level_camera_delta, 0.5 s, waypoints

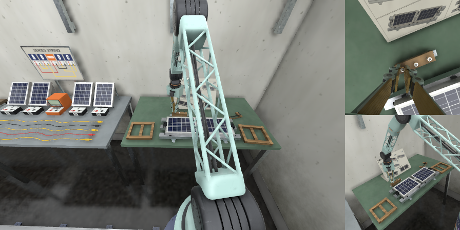R 21 715 926, 0 100 0, 85 0 -53, 13. Base. Camera 1605, 0 64 76, 100 0 0

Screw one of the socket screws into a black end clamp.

R500483500500500500495 B500500500
